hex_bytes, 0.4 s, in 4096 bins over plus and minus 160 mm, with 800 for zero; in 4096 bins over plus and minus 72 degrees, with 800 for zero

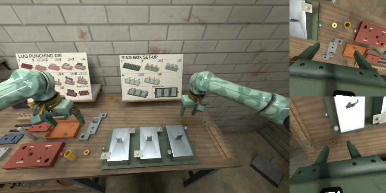R 236 429 351, -1 100 -1, -100 -1 -6, 57. L -337 374 253, -1 100 -1, -100 -1 -6, 110. Base. Camera 571, 0 65 76, 100 0 0

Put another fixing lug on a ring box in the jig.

6C52FD80C7F77F67FF7BF800800800800800800000800800800
